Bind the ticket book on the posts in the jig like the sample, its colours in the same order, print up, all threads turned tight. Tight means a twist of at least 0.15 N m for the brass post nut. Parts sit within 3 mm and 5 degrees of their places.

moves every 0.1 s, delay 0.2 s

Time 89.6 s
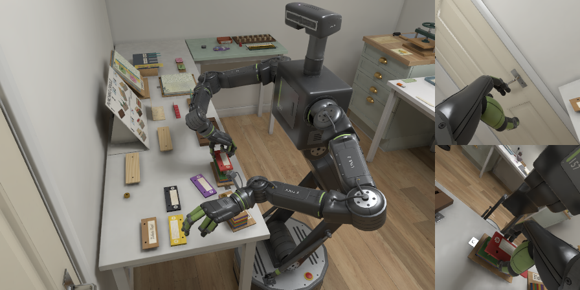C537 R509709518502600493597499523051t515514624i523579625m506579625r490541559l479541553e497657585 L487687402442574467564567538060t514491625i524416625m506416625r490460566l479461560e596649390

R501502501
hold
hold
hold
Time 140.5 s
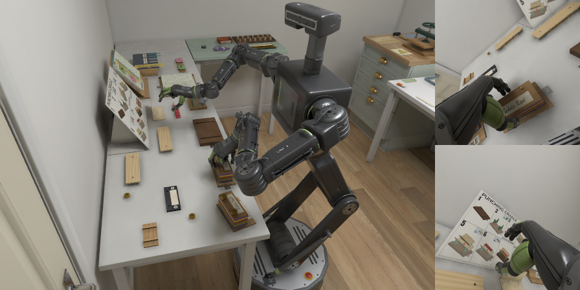C537 R445687589433574506426433507061t515509625i524584626m506584625r490540566l479539560e538647646 L511714512505600505598495519061t515491625i524416626m507416625r491460563l478460556e530668437

L501498499l501500501
L501489499l500500501
L501479498e494486500
L498470491t500499500e493471494
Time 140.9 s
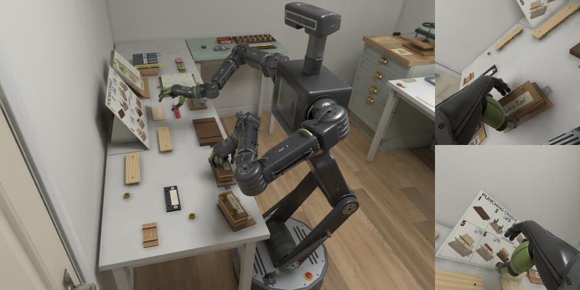C537 R445687589433574506426433507061t515509625i524584626m506584625r490540566l479539560e538647646 L511714512505600505598494519061t515491625i524416626m507416625r491460566l479460559e530668437

L495467481499498501500e494457484
L491475467499497502500e505460471
L488487456499496503500e518475461
L486492450499496504500e527486457
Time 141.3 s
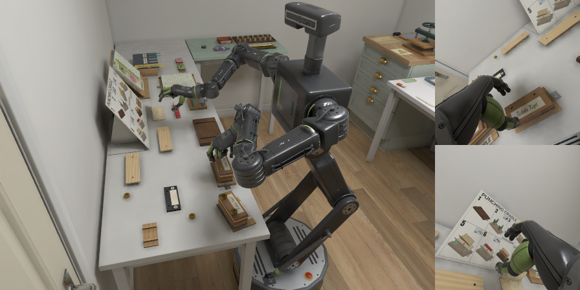C537 R445687590433574506426433507061t515509625i524584626m506584625r490540566l479539560e538647646 L509701506503600505598496521060t515491625i524416626m507416625r491459566l479461560e527656434

L486493450499496505500e530490461
L487492450498495507500
L488492451496495509500
L489492451496496510500
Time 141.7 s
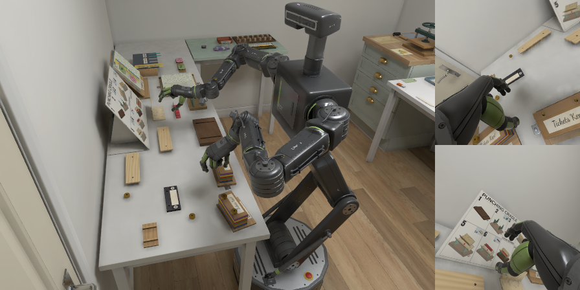C537 R445687589433574506426433507061t515509625i524584626m506584625r490540566l479539560e538647646 L502698485497600503596503527060t515491625i524416626m507416625r491459566l479461560e537648416

L490493450495496511500
L492493450495495512500
L492493450495495512500
L493493450495495512500
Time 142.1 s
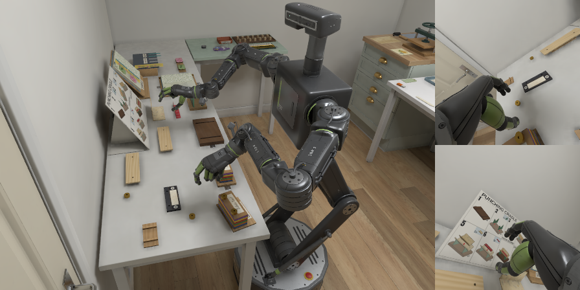C537 R445687589433574506426433507061t515509625i524584626m506584625r490540566l479539560e538647646 L495695461479598495592522533060t515491625i524416626m507416625r491459566l479461560e557646400

L493493450494495512500
L494493451494495511500
L495493449494495511500e535495490
L496493449494495512500
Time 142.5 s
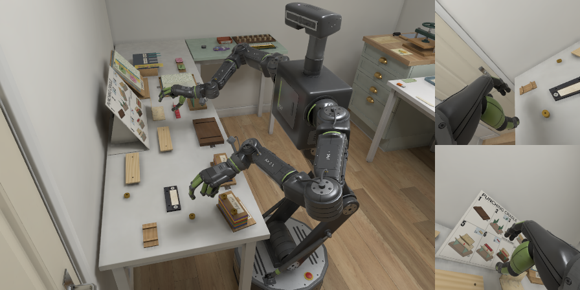C537 R445687589433574506426433507061t515509625i524584626m506584625r490540566l479539560e538647646 L491692442465593487585538537060t515491625i524416626m507416625r491459566l479461560e570646394

L497492450493495512500
L498493450493495512500
L498493452493495511500
L499494460494496509500
